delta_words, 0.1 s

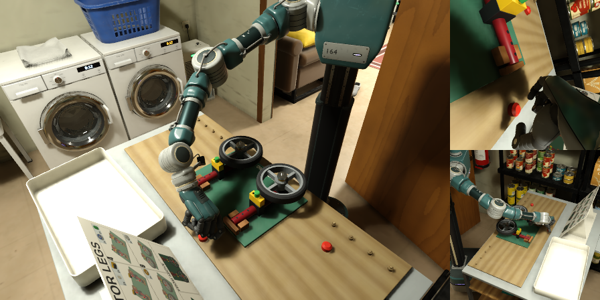R -97 671 452, -22 91 -36, 86 0 -51, 29, tips 16 16 107, 16 77 107, 6 44 74, -9 41 66, -21 39 60. Base. Camera 703, -3 64 77, 100 5 0

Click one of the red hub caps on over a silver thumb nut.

R right 1 down 1 away 1 close 1t500501500i500500500m499500500r500500500l500500500
